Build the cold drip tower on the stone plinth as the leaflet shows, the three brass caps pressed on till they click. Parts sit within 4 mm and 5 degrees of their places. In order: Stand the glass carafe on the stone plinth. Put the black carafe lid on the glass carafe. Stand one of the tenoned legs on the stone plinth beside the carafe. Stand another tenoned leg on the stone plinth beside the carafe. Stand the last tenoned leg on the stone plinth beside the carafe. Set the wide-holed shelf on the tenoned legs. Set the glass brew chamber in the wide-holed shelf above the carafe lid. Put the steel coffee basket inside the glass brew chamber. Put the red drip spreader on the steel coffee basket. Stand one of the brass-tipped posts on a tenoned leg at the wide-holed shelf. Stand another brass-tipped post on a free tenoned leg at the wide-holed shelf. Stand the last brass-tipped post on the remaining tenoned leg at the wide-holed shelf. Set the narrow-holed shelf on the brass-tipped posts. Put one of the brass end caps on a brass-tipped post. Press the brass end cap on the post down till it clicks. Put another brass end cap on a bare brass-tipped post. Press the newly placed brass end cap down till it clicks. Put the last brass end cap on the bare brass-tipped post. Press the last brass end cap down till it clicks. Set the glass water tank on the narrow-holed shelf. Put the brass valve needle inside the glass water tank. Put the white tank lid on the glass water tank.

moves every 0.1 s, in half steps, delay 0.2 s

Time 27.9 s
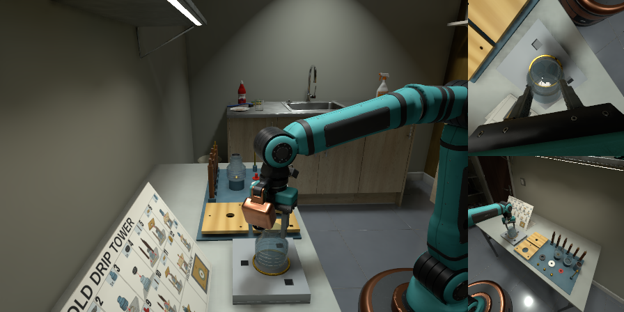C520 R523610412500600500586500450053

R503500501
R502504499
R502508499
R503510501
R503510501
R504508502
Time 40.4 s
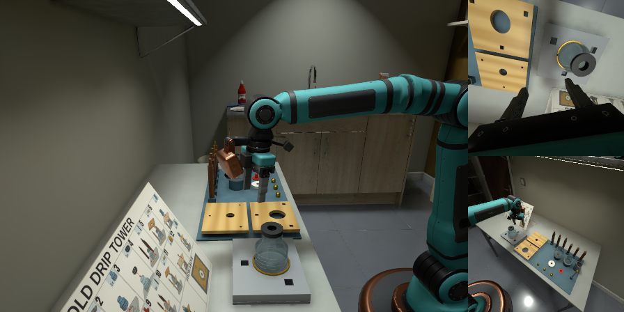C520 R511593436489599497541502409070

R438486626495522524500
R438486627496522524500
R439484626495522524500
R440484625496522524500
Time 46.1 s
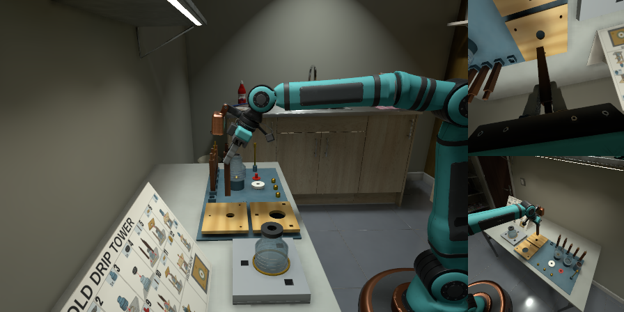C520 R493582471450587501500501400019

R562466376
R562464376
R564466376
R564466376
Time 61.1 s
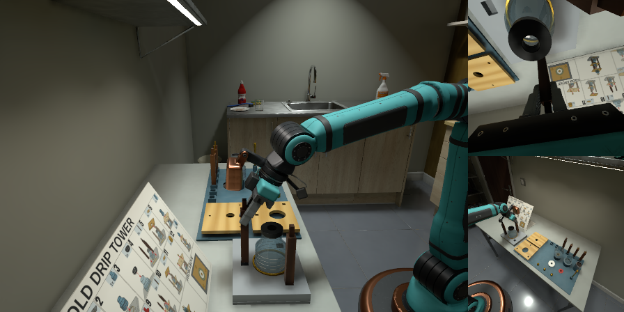C520 R503600411450586500500500400019

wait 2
R502500502
R502504502500500498500
R502508502
R502510500
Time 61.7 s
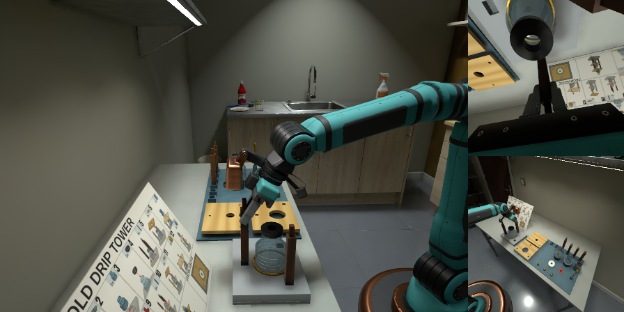C520 R503600412450586500500500400019

R502512500
R502512500
R502512502
R502510502
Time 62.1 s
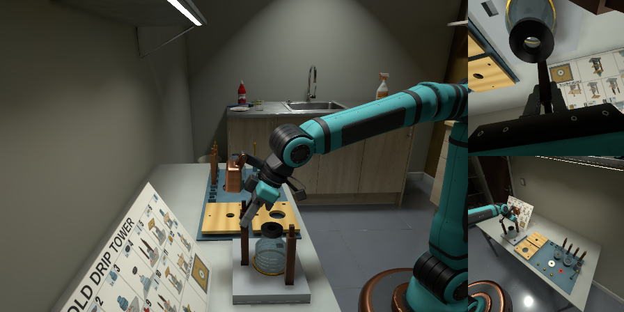C520 R503602412451587500500500400019

R504512502498500498500
R504512502
R504512502
R504510500
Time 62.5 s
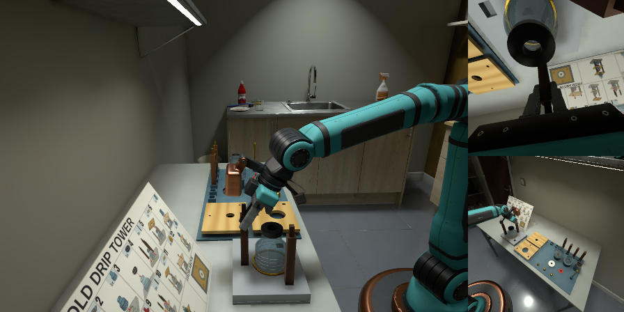C520 R503604412450587500500500400019

R504510500
R504510500
R502510500
hold
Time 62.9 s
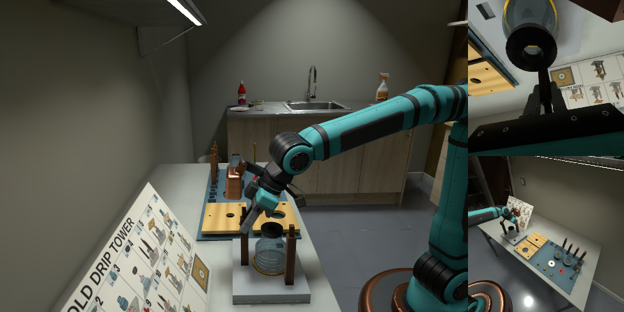C520 R503606412451587500500499400019

hold
hold
R502498502500500500518
hold
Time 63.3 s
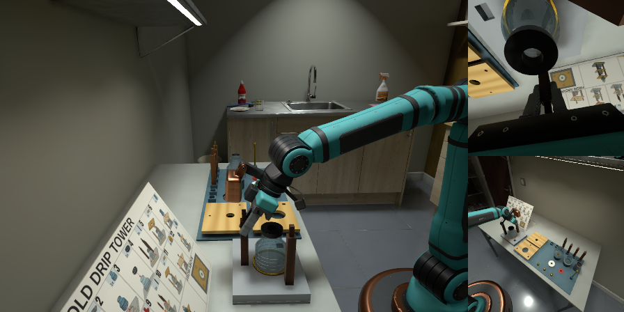C520 R503608412451587500500500400019

hold
hold
R504494500
R504474500
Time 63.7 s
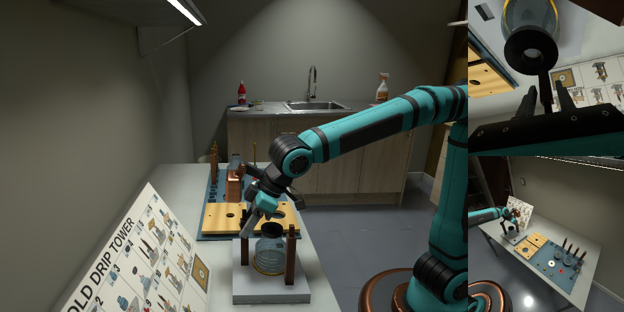C520 R503608412451587500500500400037

R502448500
R502418502
R502398504
R500392516
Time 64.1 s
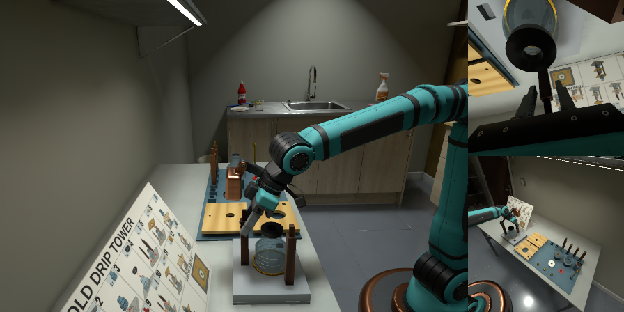C520 R503605412451587500500500400037

R494400534
R486422568
R478446600
R474468624
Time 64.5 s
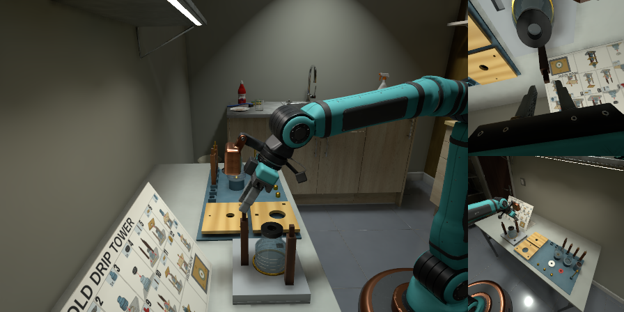C520 R503588414451587500500500400037

R472484636500500502507
R472496640
R472500640
R472502640
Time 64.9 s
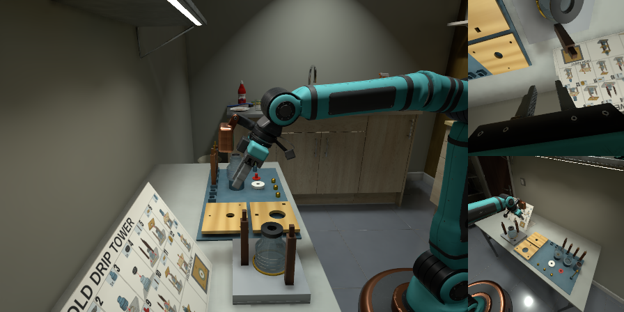C520 R499582432451587499500499400038

R472502640
R470502640
R472502640
R472502640
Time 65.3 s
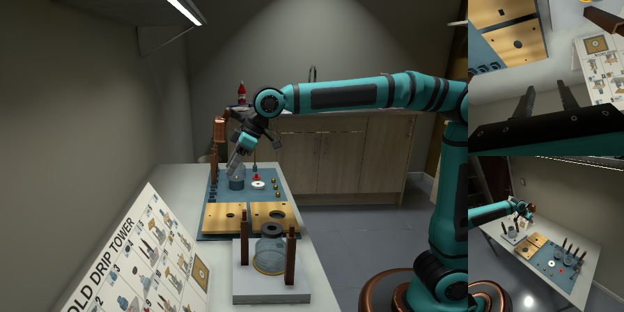C520 R494582455451587499500499400044

R472502640
R472502640
R470500640
R470502640
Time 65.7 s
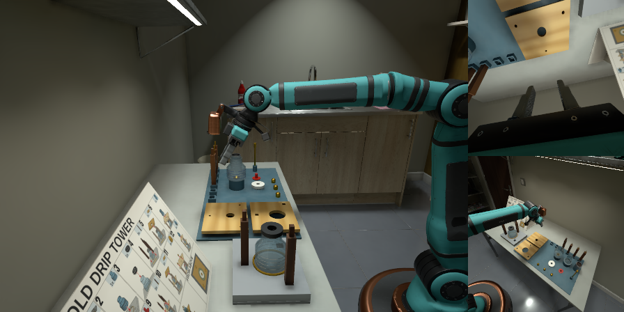C520 R488583479451587499500499400044

R470502638502502502500
R472502638
R472502638
R472502638
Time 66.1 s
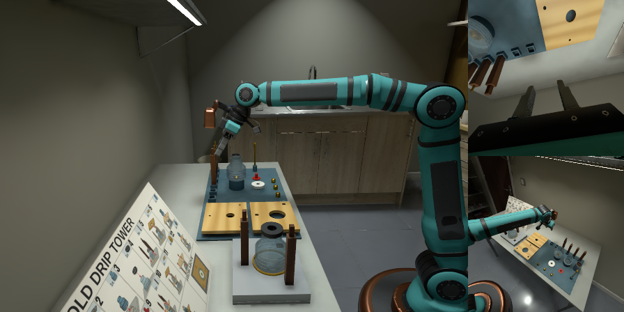C520 R483584502450587499500499400044

R470502636
R472508622
R478516604
R484524572
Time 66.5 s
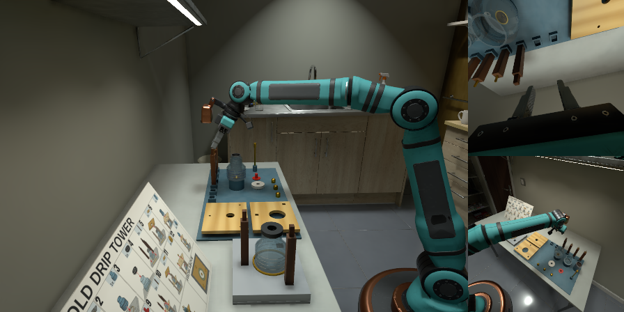C520 R478584525450587500500499400044

R492526544
R498520518
hold
hold
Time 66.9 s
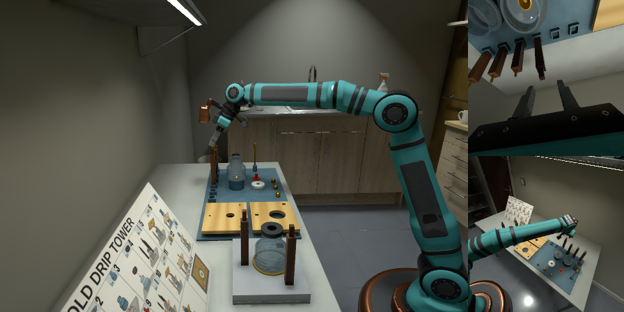C520 R474588540450587500500499400044

R502498498
hold
hold
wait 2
R500496494
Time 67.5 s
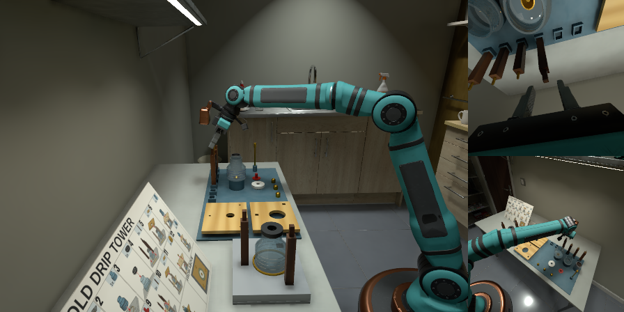C520 R474590541450587500499500400044

hold
hold
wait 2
R504514496
R504530498
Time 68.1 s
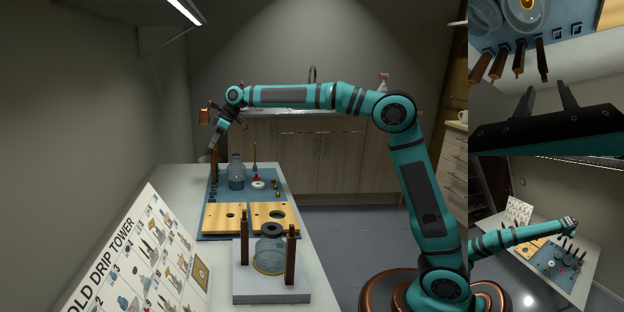C520 R474590541450587500500500400044

R502550498
R502560498
R502564498
R502562498
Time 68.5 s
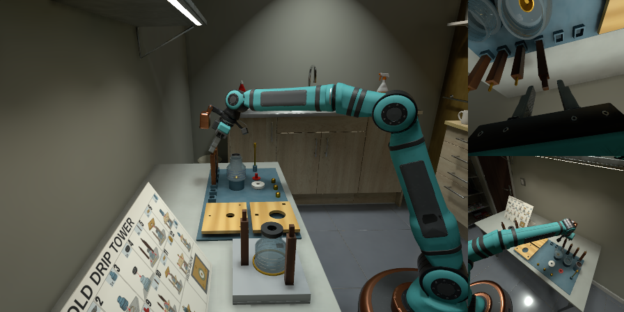C520 R474596541450587500500500400044

R502550498
R502538498
hold
hold
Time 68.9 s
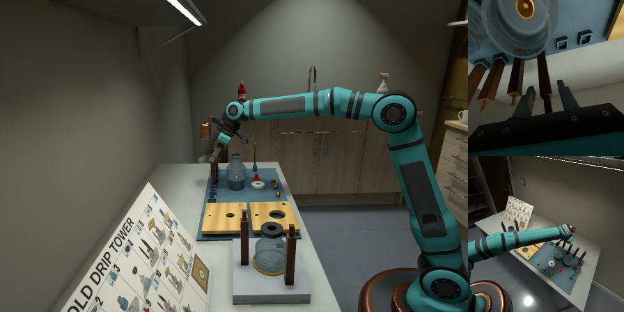C520 R474606541450587500500500400044

R502500498
R502498498500500500467
hold
hold
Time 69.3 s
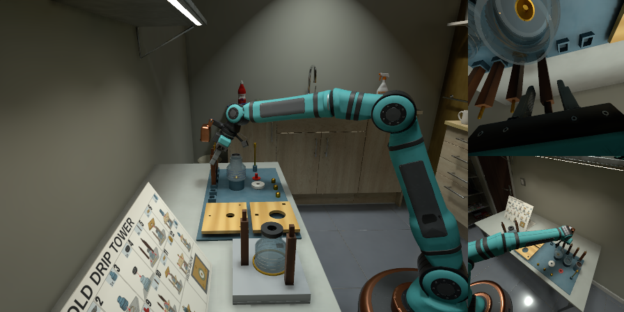C520 R474608541450587500500500400042

hold
R502492498
R502476498
R502452498
R500420496
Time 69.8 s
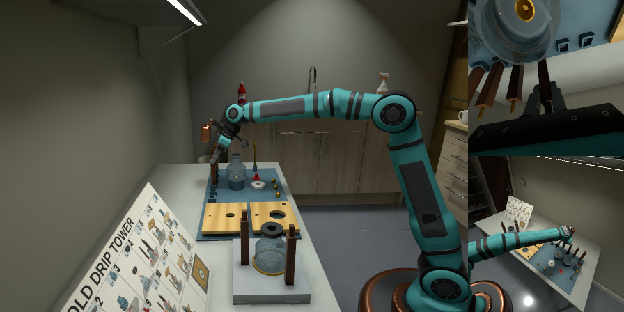C520 R474608541450587500500500400019

R500396496
R502374496
R504364496
R508358486
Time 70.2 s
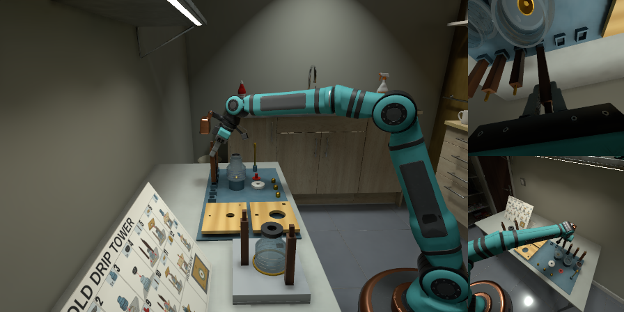C520 R474597540450587500500500400019

R516362472
R528380446
R539406420
R551444396
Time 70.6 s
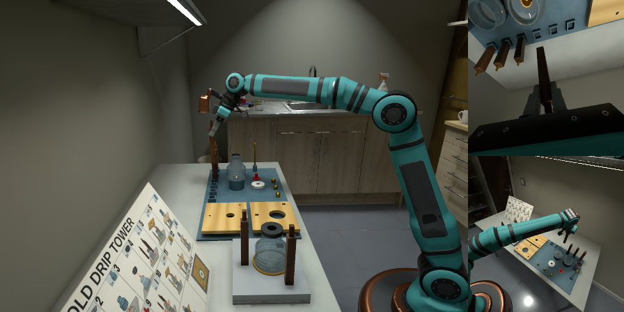C520 R475575539450587500500500400019

R559478382
R565506376
R565522374
R565532373500498500500
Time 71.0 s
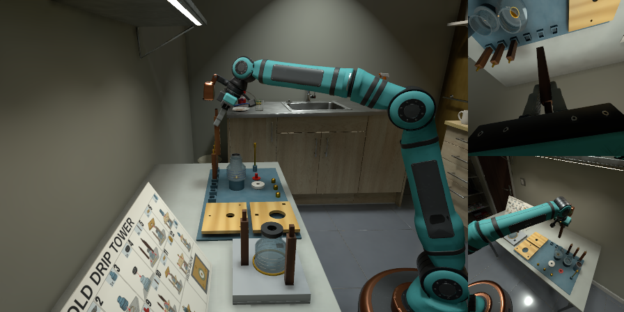C520 R483563524450587500499500400019

R565534376
R565536376
R566536376
R564536376
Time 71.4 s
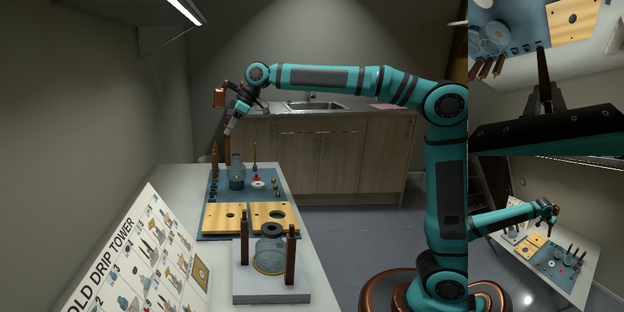C520 R493568503450586500500500400019

R564534376
R564534376
R566534376
R566536376
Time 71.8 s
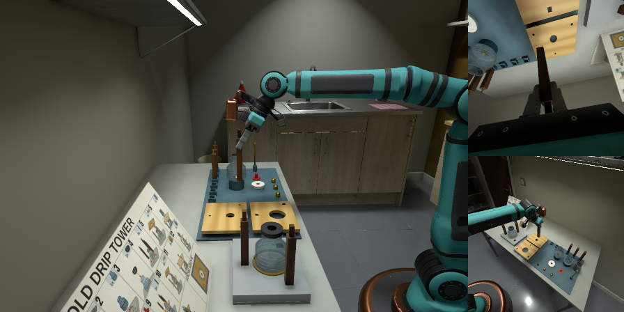C520 R503575482450586500500500400019

R566536376
R566536376
R566536378
R564538378
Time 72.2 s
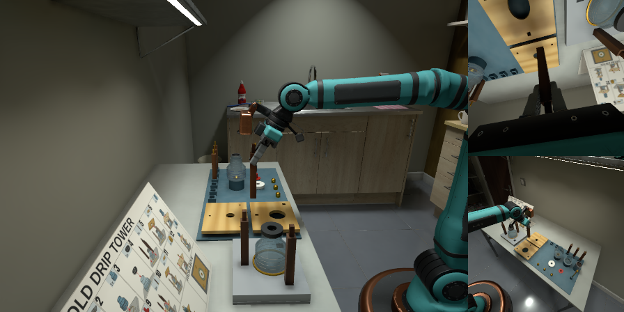C520 R514581461450586500500500400019

R562544384
R554554400
R544562420
R528558448
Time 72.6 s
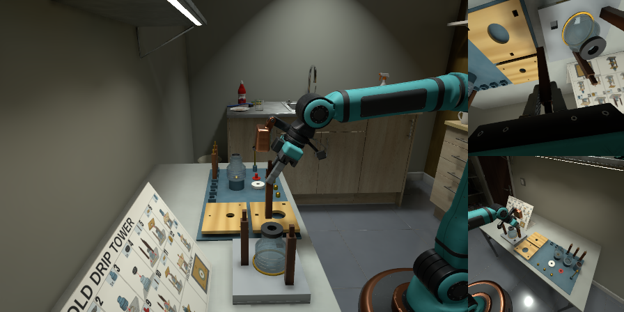C520 R524588441450586501500501400019

R516548470
R508528488
hold
hold
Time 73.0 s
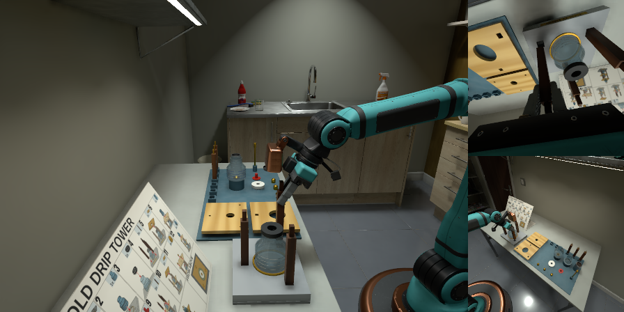C520 R530598430450586500500500400019

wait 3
R502498502
R502498504
hold
hold
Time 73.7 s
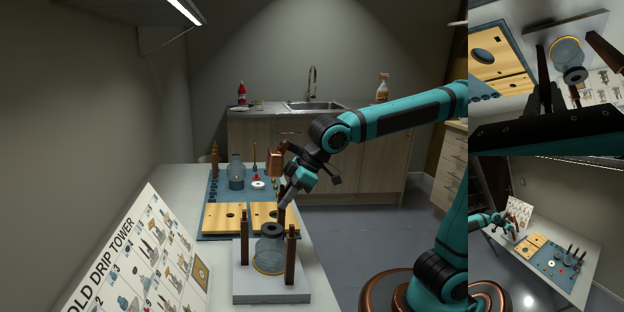C520 R530600430450587500500500400019

hold
R502498500
R502502500500502498500
R502508500498502496500
R502510500
R502512500
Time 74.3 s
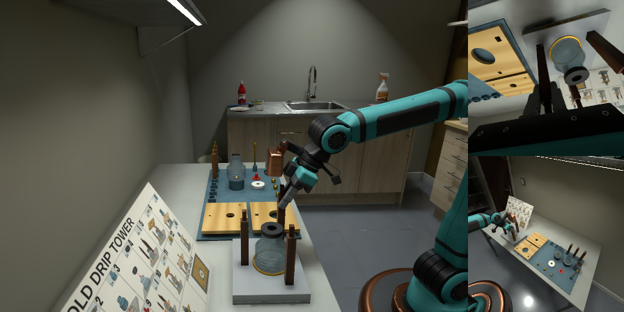C520 R530600430450587500500500400019

R504512500500500500500
R504512500
R502512500
R502512502
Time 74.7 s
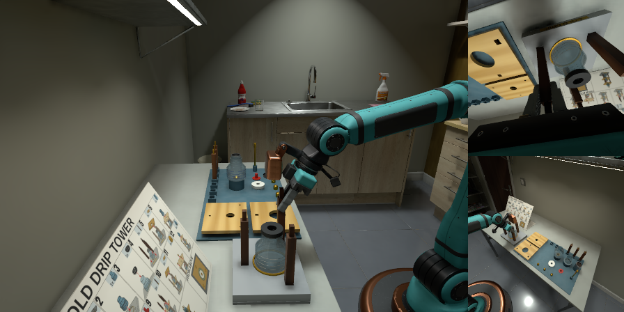C520 R530602430451587500499499400019

R502498500500500500500
hold
hold
hold
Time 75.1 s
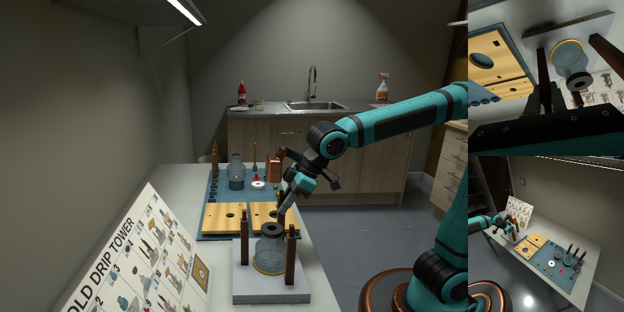C520 R530604430451587500499499400019

hold
hold
R502488500
R502482500
R502482502
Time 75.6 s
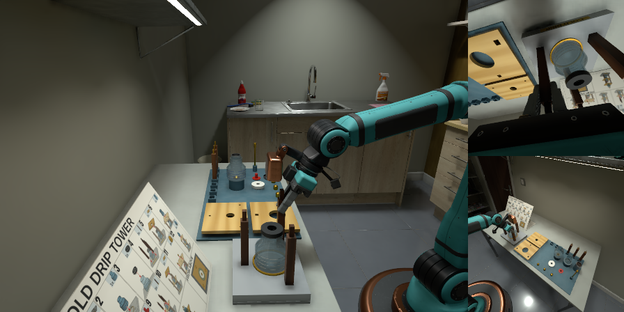C520 R530603430451587500499500400019

R502488502
hold
R502496500
hold
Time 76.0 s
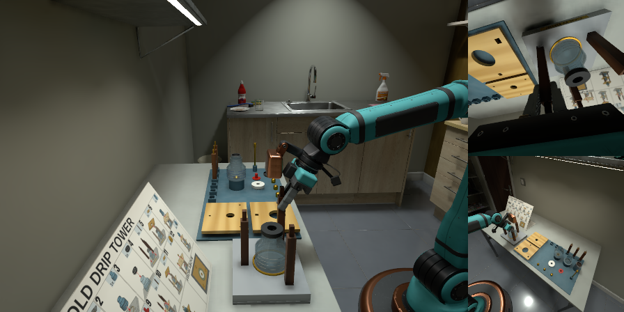C520 R530601430451587500499500400019

hold
R502500500
R502504500
R502508500
R500512500
R502512500
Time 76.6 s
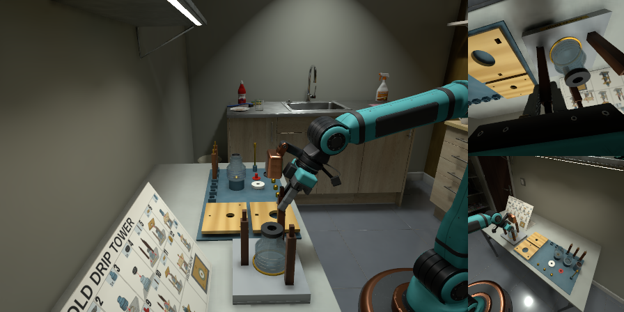C520 R530601430451587500499500400019

R502514502
R502512502
R502514500
R502512500
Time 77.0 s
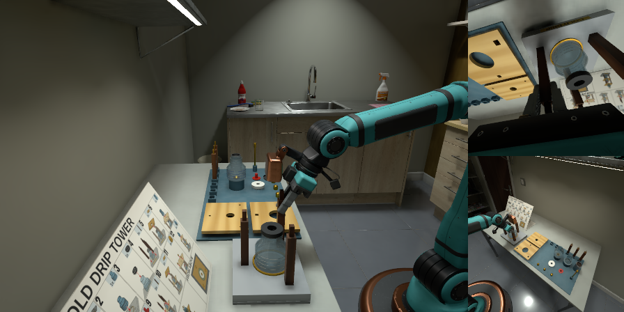C520 R530604430451587500499500400019

R502512500
R502510500
R502512500
R502510500
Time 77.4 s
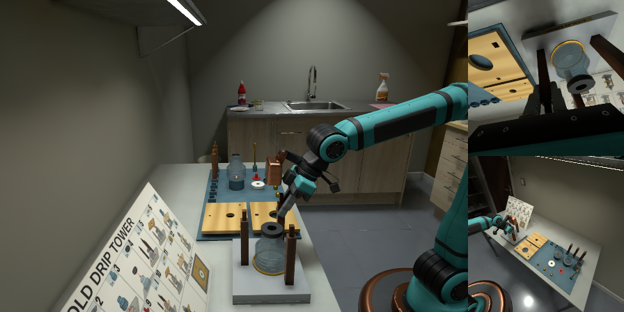C520 R530606430451587500499500400019

hold
R502500500500500498500
hold
hold
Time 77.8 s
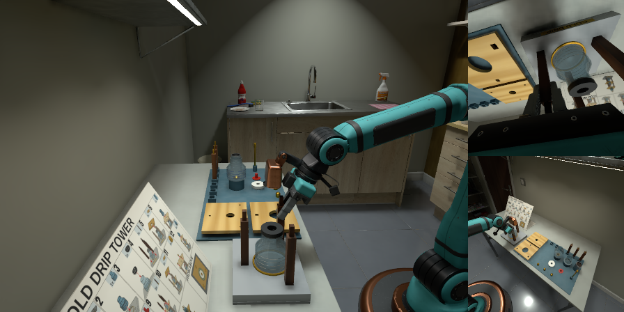C520 R530608430451587500499500400019

hold
R504498502500500500518
hold
hold
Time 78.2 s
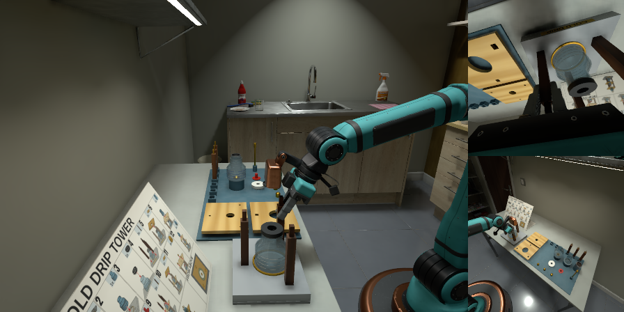C520 R530608430451587500499500400019

R502498500
R502494500
R502474500
R502450500
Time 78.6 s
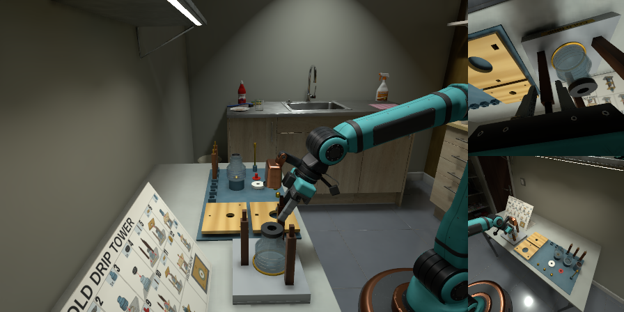C520 R530608430451587500499500400037

R502420500
R502402502
R504398508
R506406516498502500500
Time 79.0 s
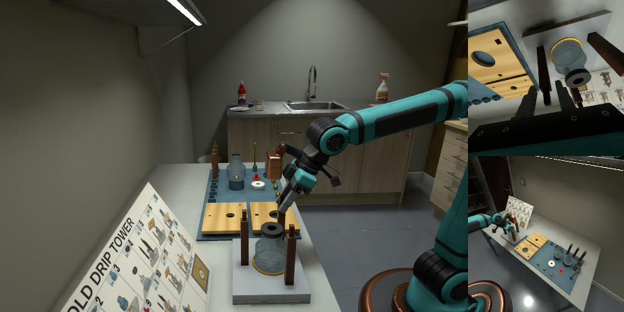C520 R530600430451587500499500400037

R512436536496512498500
R519468552494522494500
R522498561492532492500
R522516561491538491500
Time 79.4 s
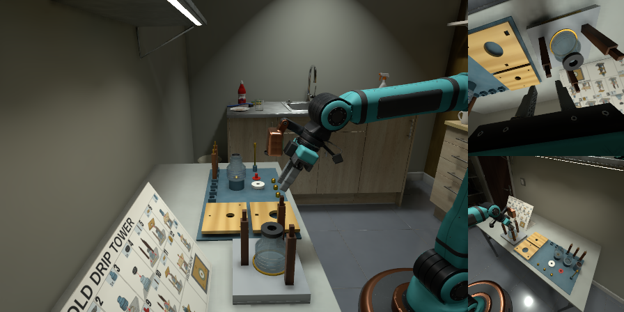C520 R531586434452588501496498400037

R522526554489542489500
R520530549490544488516
R519530545489546488500
R517532541490546488500
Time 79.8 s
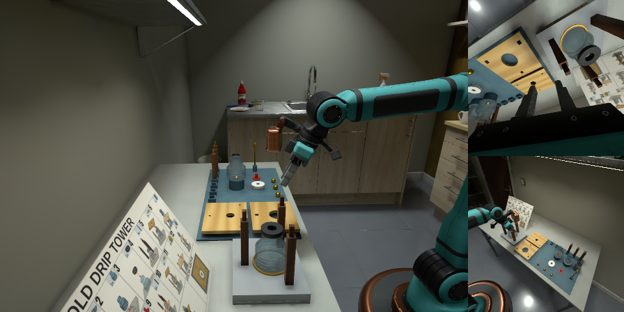C520 R535589443458591505474493404039

R517532539489544487500
R518532538490544487500
R517530536489544488500
R517528534490544488500
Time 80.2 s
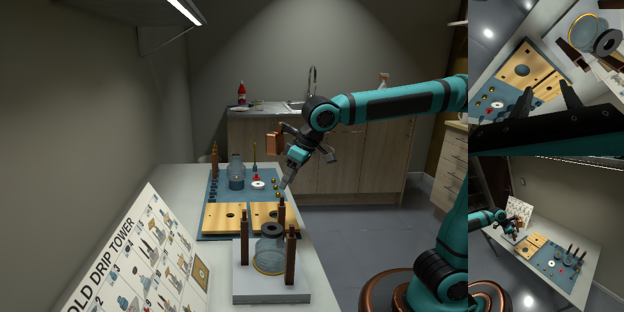C520 R537594450466594509450490414053

R518528534489544488500
R516528534488544489500
R516530534489544488500
R516530533489544488500
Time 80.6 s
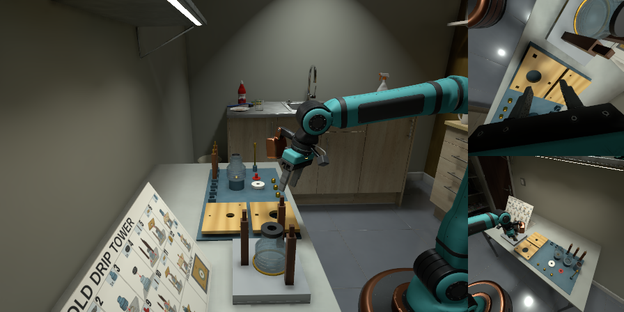C520 R540599456475596510429489431053

R517530534490544487500
R516532533489544488500
R517534534488544488500
R517536533488544487500
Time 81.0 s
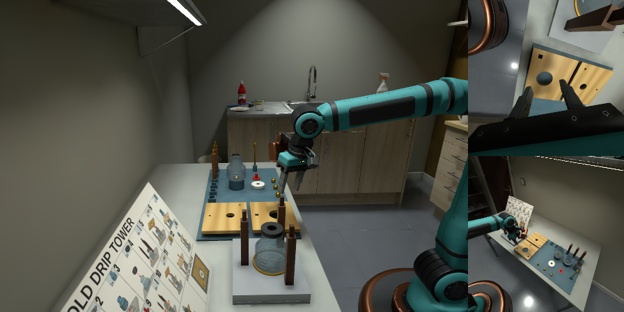C520 R542605462485598509413490452053

R516540533489544489500
R517544531489544488500
R516550531489542489500
R515554528490540490500
